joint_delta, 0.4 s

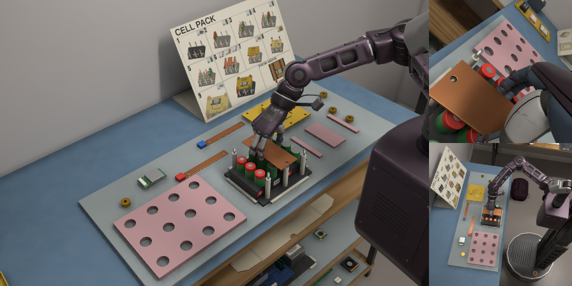R joints 97 34 -110 99 121 -44 -49, 457 -9 961, 1 1 -100, -12 99 0, 54, tips 13 6 105, 20 72 106, 5 72 105, -8 35 47, -18 35 43. Torso joints 677. Base. Camera -198 542 1708, 66 -39 -65, -54 -84 -4

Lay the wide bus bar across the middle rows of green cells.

R485497499492492506494485t500509500i500497500m500496500r500500500l500500500 B500500500
